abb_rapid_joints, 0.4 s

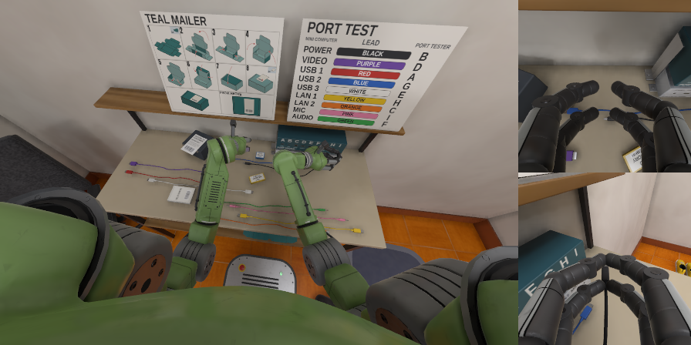R joints -25 -16 56 64 76 109 -50, 558 -236 174, 47 -81 -34, -87 -50 0, 0, tips 18 -4 146, 18 7 146, -18 9 147, -18 -7 147. L joints -7 -24 52 95 149 90 -112, 584 157 172, 74 -1 -67, -2 -100 0, 13, tips 18 15 146, 18 -14 147, -18 -14 147, -18 14 147. Torso joints 705. Base. Camera 100 9 736, 52 7 -85, 13 -99 0
T_ROB_R: MoveAbsJ [-24.7,-15.7,55.7,63.9,75.6,109.3,-50.0], vmax, fine, tool0;
T_ROB_R: g_MoveTo 0.0;
T_ROB_R: Set_thumb [18.4,-3.9,146.2];
T_ROB_R: Set_index [18.4,7.1,146.2];
T_ROB_R: Set_middle [-18.4,9.0,146.7];
T_ROB_R: Set_ring [-18.4,-7.4,146.8];
T_ROB_L: MoveAbsJ [-6.8,-24.1,52.2,94.8,149.0,89.6,-111.5], vmax, fine, tool0;
T_ROB_L: g_MoveTo 13.2;
T_ROB_L: Set_thumb [18.4,14.7,146.5];
T_ROB_L: Set_index [18.4,-14.4,146.6];
T_ROB_L: Set_middle [-18.4,-14.4,146.6];
T_ROB_L: Set_ring [-18.4,14.4,146.6];
Set_torso [704.5];
Set_base [0.0,0.0,0.0];

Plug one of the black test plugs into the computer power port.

T_ROB_R: MoveAbsJ [-31.2,-25.3,57.8,74.5,84.4,97.3,-51.0], vmax, fine, tool0;
T_ROB_R: Set_thumb [18.4,5.7,141.4];
T_ROB_R: Set_index [18.4,-7.4,139.6];
T_ROB_R: Set_middle [-18.4,-6.8,139.7];
T_ROB_R: Set_ring [-18.4,8.7,138.9];
T_ROB_L: MoveAbsJ [-6.8,-24.1,52.2,94.7,149.0,89.6,-111.5], vmax, fine, tool0;
T_ROB_L: g_MoveTo 12.9;
T_ROB_L: Set_thumb [18.4,14.8,147.0];
T_ROB_L: Set_index [18.4,-14.8,146.7];
T_ROB_L: Set_middle [-18.4,-14.7,146.7];
T_ROB_L: Set_ring [-18.4,14.8,146.7];
Set_base [0.1,-0.1,0.0];
